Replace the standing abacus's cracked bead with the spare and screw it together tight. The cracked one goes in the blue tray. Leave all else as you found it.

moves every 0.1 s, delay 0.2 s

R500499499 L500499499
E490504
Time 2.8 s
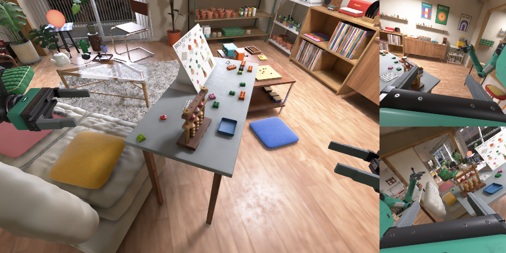C544 R579584312414506551549535580110e611648221 L433574340599507514515497401110e363623258 E506544

E466513
E432527
E400539
E378548
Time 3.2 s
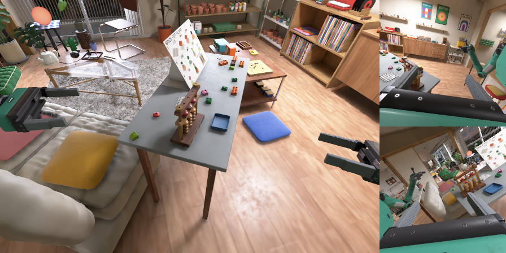C546 R572583318410506544543535583110e611647230 L424573335597507522522497403110e361622248 E501546

E371551
E382547
E407537
E443522
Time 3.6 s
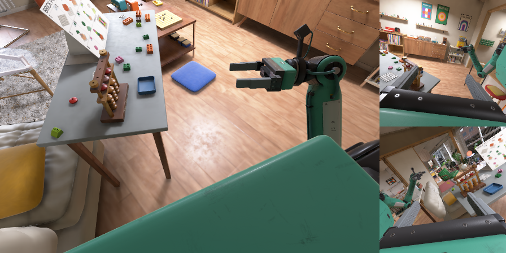C558 R519579345400506495497535594110e596643287 L381569287574507567567497426110e369618180 E472557

hold
hold
hold
hold
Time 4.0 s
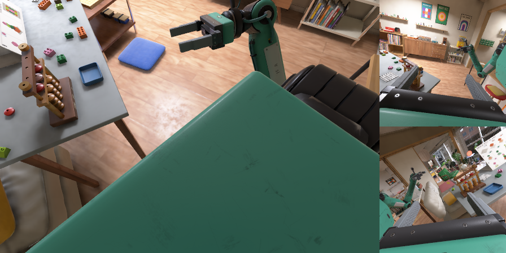C563 R489577347405506470474535590110e578641311 L371567257555507583584497445110e386616150 E457563

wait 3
R501496500e500497500 L501496499e500497501
R501491500e500491500 L501490499e500491501
R501484499e500485500 L502484500e500484500
R501479499e500480501 L502478500e499479500
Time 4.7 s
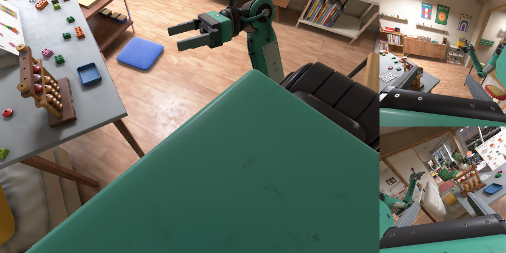C563 R489577347405506469473535590110e578641311 L371567256554507584584497446110e386617149 E457563

R502474499e500477504 L501474499e497477501
R501475500e500478504 L501474499e497477501
R501478500e499480502 L501478500e499479501
R501479499e499480500 L501479500e500480501
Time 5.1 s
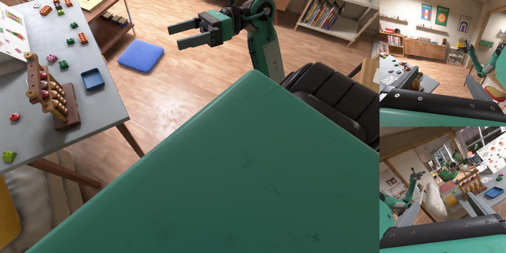C563 R489576347405506469473535590110e578641312 L371565256554507584584497446110e386617150 E457563

R501479499e500480500 L501479499e500480501
R501479499e500479501 L501478499e499479500
R501478500e500479501 L501478499e499479500
R501479500e499479500 L501479499e500480501
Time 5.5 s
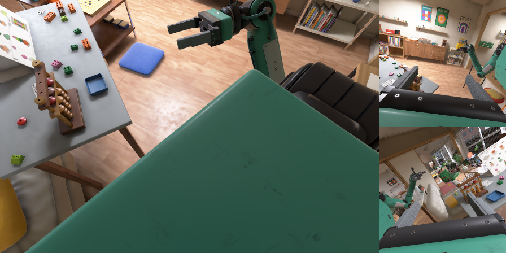C563 R489575347405506469473535590110e578641313 L371565256554507584584497446110e386617150 E457563

R501480499e499480499 L501479499e500480501
R501479499e500480500 L501479500e499479500
R501478499e500479501 L501479500e499479500
R501479500e500479500 L502479499e500480501
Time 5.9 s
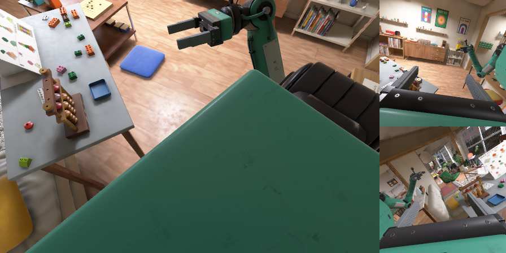C563 R489576347405506469473535590110e578641313 L371565256554507584584497446110e386617150 E457563

R501480500e499480499 L502479499e500480501
R502482499e499481498 L501481499e501480500
R502486499e500483495 L501486499e503483500
R501493499e500490496 L501493499
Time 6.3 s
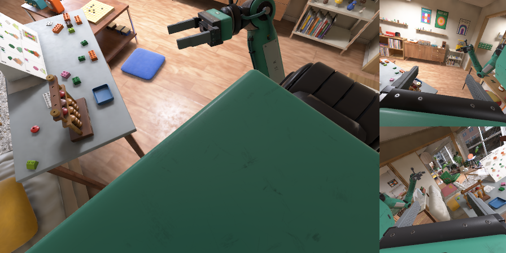C563 R489576347405506469473535590110e578641313 L371565256554507584584497446110e386617150 E457563

hold
L501499500
R501498500
hold
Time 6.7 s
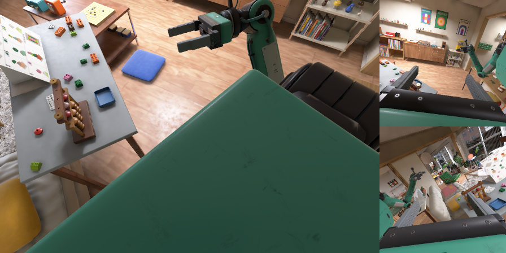C563 R489578347405506469473535590110e578641311 L371567256554507584584497446110e387616149 E457563

hold
B501498502
B502493506
B505486511
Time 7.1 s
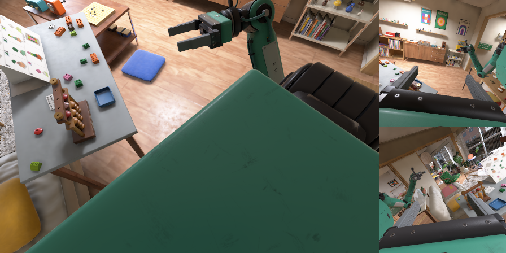C563 R489577347405506469473535590110e578641311 L371567256554507584584497446110e386616149 E457563

B507480517
B510474522
B512468527
B514462532
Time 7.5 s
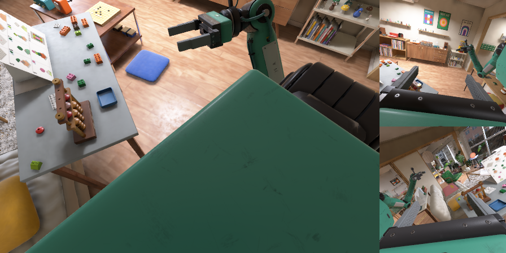C563 R489577348405506469473535590110e578641310 L371567257554507584584497446110e385616150 E457563

B516457537
B518452541
B520448544
B522444548
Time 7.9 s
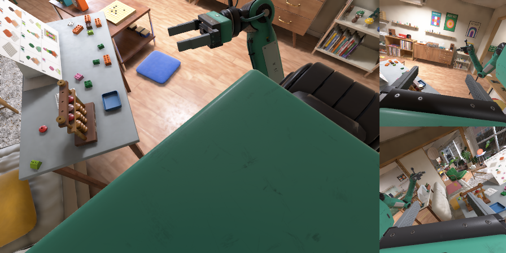C563 R489577347405506469473535590110e578641308 L371567256554507584584497446110e384616149 E457563

B524441550
B525438554
B526436556
B526434556
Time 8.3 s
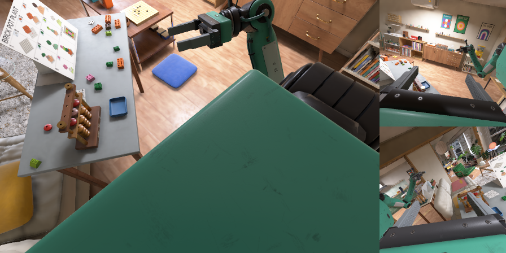C563 R489577347405506469473535590110e578641307 L371567256554507584584497446110e383616149 E457563

B526433557
B527433558
B527433558
B526434556
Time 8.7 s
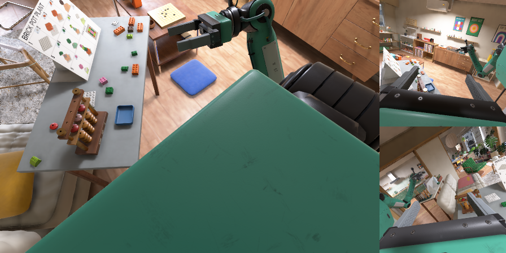C563 R489577347405506469473535590110e578641306 L371567256554507584584497446110e383616149 E457563

B526434556
B526437555
B524440552
B522443549
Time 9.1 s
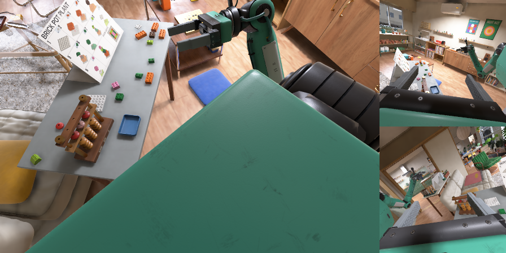C563 R489577347405506469473535590110e578641307 L371567256554507584584497446110e383616149 E457563

B521446546
B519451542
B517456538
B515461533
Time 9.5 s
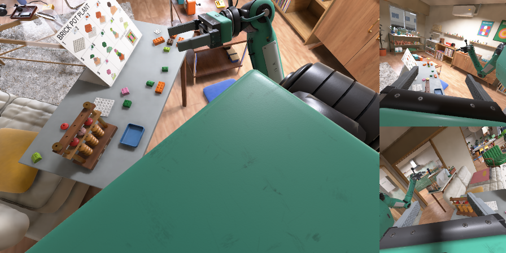C563 R489577347405506469473535590110e578641307 L371567256554507584584497446110e384616149 E457563

B513466528
B510472524
B508478519
B505484513
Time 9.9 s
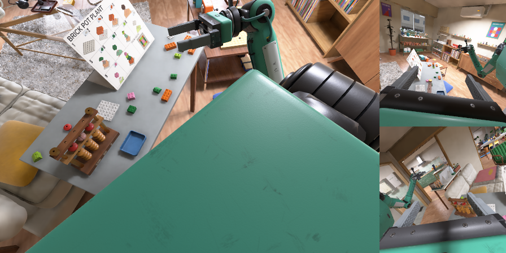C563 R489577347405506469473535590110e578641309 L371567256554507584584497446110e385616148 E457563

B503491508
hold
hold
hold
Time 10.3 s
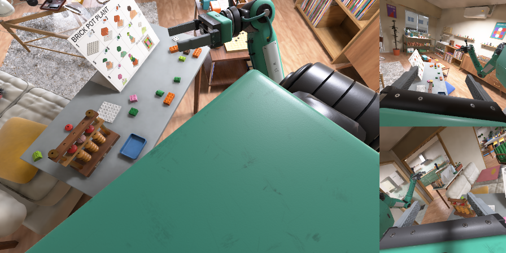C563 R489577347405506469473535590110e578641310 L371567256554507584584497446110e386616149 E457563

hold
hold
hold
hold
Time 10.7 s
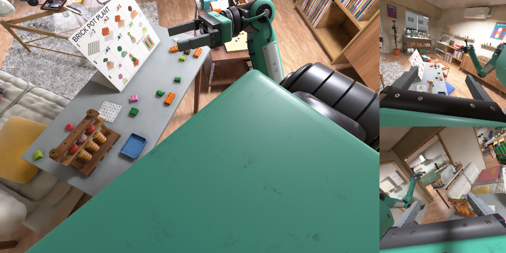C563 R489577347405506469473535590110e578641311 L371567256554507584584497446110e387616149 E457563

hold
E504499
E522493
E553484
E587472
E614464
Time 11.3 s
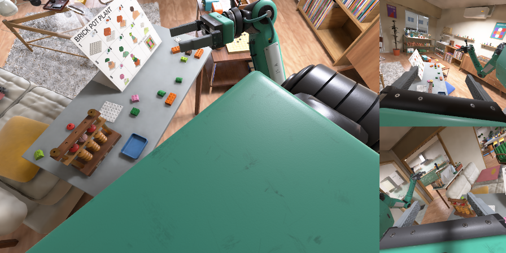C563 R492577347404506471475535590110e580641309 L371567259556507582583497444110e385616152 E458562

E628459
E626460
E610465
E579475
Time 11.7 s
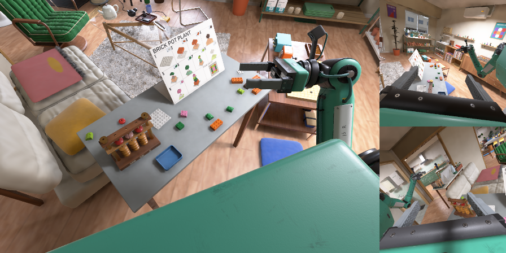C555 R541580338401506514515535592110e605643266 L395570308586507551551497414110e362619205 E483555

hold
hold
hold
hold
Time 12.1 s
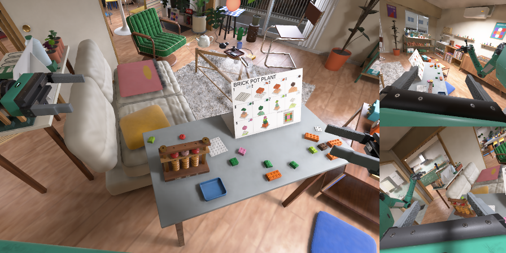C548 R579582312414506551550535579110e611646221 L433572341599507514514497401110e363622259 E506547

hold
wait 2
L506507500504500503500
L512516502510501508492
L520526504518503515500
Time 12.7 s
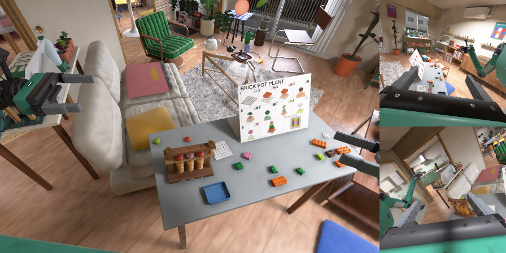C548 R581583310415506553551535578110e611646219 L436572343599507512512497401110e364622262 E507547

L526534505525506521492
L526537506529509525500
L524536505530512527493
L521534504530515528500
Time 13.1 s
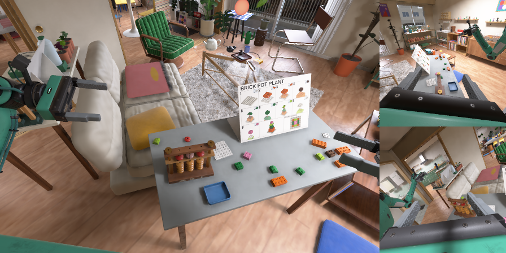C548 R581583311415506553551535578110e611646219 L444584345596525511505524403094e365622266 E507547

L519532504529517527493
L518530504527520526500
L518530504524523527493
L517529504522525526500e516493534
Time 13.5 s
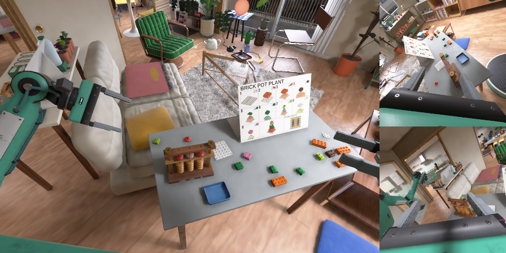C548 R581583310415506553551535578110e611646219 L453599347582557510468559426080e365617276 E507547

L516529504520528526493e520495535
L517528504517530526500
L517528504515531525493
L518530504512532524500e526489535
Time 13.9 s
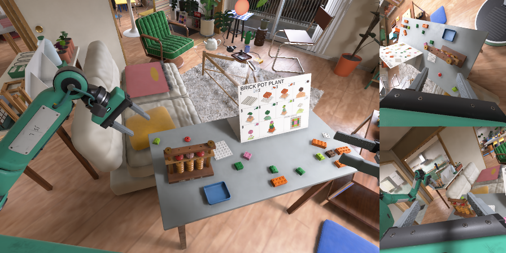C548 R581583310415506553551535578110e611646219 L461613349557582506423555468066e371613290 E507547

L520531504509534525493e525480538
L522532505506534523500e526473540
L522533505503531521500e527472538
L518527504501522515500e525481528
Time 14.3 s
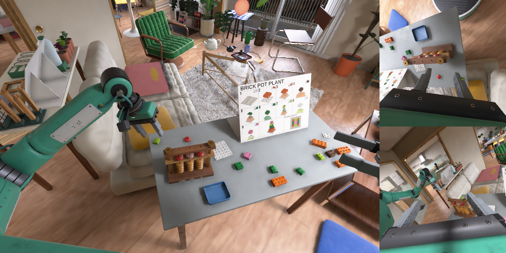C548 R581583310415506553551535578110e611646219 L469626352524597502405523520052e382608306 E507547

L512517502500514509500e518488518
L505508499500507504500e508494508
L501502499500502501497
L500500499500499500497
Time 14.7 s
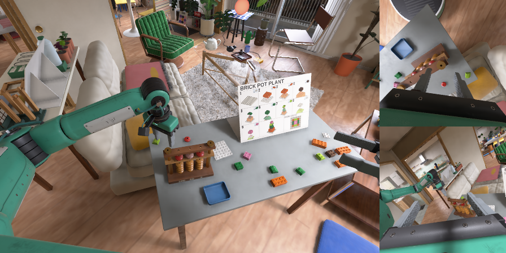C548 R581583310415506553551535578110e610646218 L476638354501600500415501553052e391599318 E507547

hold
hold
hold
hold
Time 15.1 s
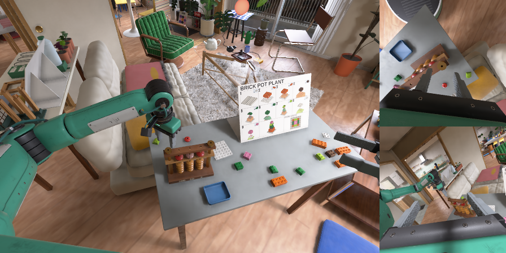C548 R581583310415506553551535578110e611646219 L477639354499600500416500554049e393598319 E507547

hold
hold
L499499498
L498498498
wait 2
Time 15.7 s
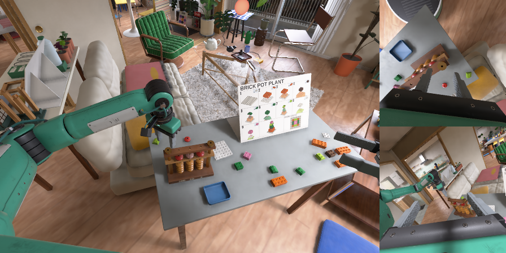C548 R581583310415506553551535578110e611646218 L477639354500600500416500554049e392598319 E507547

hold
L501502499500500500497
L502506499
L501512499
L500516499
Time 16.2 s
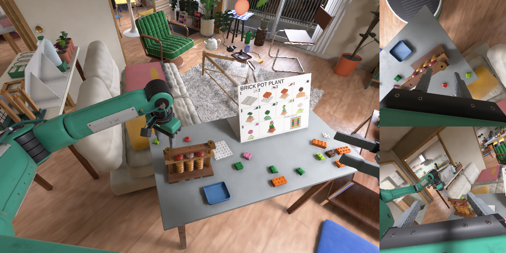C548 R581583310415506553551535578110e611646219 L477639354500600500416500554046e392599319 E507547

L500518499
L500518499
L499516499
L499514499500500500497
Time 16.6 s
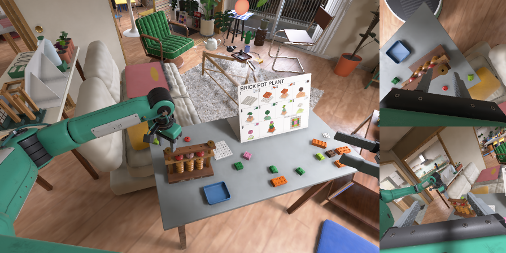C548 R581583310415506553551535578110e611646219 L478646354499600500416500554046e393601318 E507547

L499509499500500500497
L500504499
L500501499
hold
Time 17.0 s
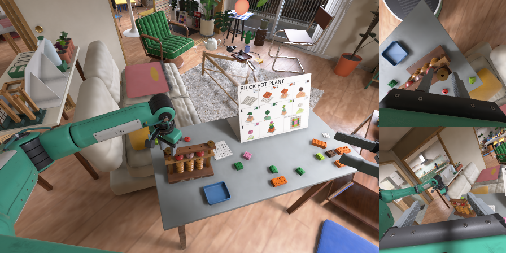C548 R581583310415506553551535578110e611646219 L478652354499600500416500554043e393603317 E507547

L499500499500500500460
L499499499500500500460
L499499499500500500473
hold
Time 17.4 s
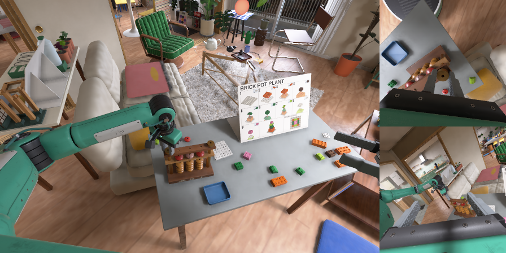C548 R581583310415506553551535578110e611646219 L478652354499600500416500554026e393603317 E507547

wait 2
L499499499500478500500
L499499499500456500500
L499499499500447500500e506516493
L499499499500447500500
L499499499500447500500
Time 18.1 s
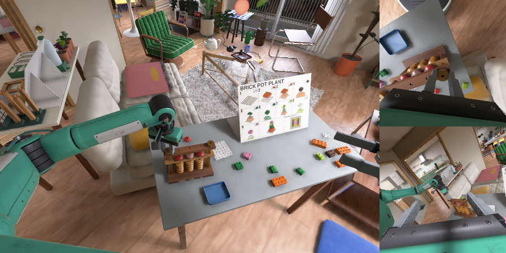C548 R581583310415506553551535578110e611646218 L478652354499600500403499524026e393605316 E507547

L499499499500447500500
L499499499500446500500e503506498
L499499499500446500500
L499499499500447500500e501500501
